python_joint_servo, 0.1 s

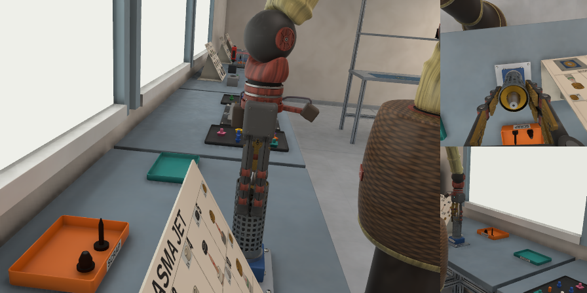R joints -44 22 37 88 0 32 37, 431 387 160, 0 0 -100, -12 99 0, 57. Torso joints 347. Camera 349 1022 460, 21 -92 -31, -97 -25 8
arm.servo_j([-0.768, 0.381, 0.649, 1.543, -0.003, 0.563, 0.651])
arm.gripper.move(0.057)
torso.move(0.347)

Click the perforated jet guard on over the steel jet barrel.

arm.servo_j([-0.769, 0.402, 0.656, 1.533, 0.000, 0.550, 0.650])
arm.gripper.move(0.048)
